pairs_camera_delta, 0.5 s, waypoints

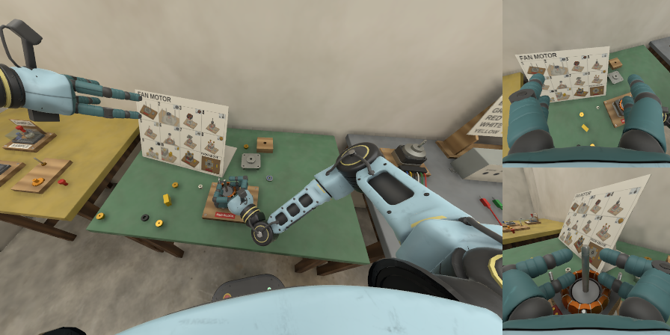R -98 51 590, -64 -62 46, 77 -51 38, 30, tips 19 -23 109, 19 23 109, -19 23 109, -19 -23 109. L -306 -151 370, 35 -24 90, 90 34 -26, 112, tips 19 66 131, 19 -66 131, -19 -66 131, -19 66 131. Base. Camera 1442, 0 -61 -79

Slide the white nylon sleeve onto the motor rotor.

R: position x=+3 y=-22 z=-28 grip=+1 thumb thumb_x=+0 thumb_y=+0 thumb_z=+0 index index_x=+0 index_y=+0 index_z=+0 middle middle_x=+0 middle_y=+1 middle_z=+0 ring ring_x=+0 ring_y=-1 ring_z=+0 | L: position x=+20 y=+18 z=+33 rotation rx=+0.0 ry=+0.3 rz=+0.0 grip=-19 thumb thumb_x=+0 thumb_y=-13 thumb_z=+0 index index_x=+0 index_y=+12 index_z=+0 middle middle_x=+0 middle_y=+12 middle_z=+0 ring ring_x=+0 ring_y=-12 ring_z=+0 | base forward=+0 left=+0 turn_left=+0.0
